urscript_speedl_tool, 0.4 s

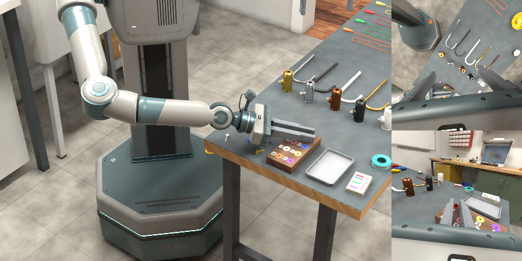R 287 1130 1442, 97 23 -9, -10 4 -99, 17. L 350 873 1705, 0 100 0, 99 0 12, 128. Camera 1171, -2 61 79, 100 3 0

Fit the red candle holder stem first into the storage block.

speedl(in_tool([0.054, -0.004, -0.024, 0.00, 0.00, 0.00]), a=5) # right
rq_move(134) # right
speedl(in_tool([0.000, 0.000, 0.000, 0.00, 0.00, 0.00]), a=5) # left
rq_move(0) # left
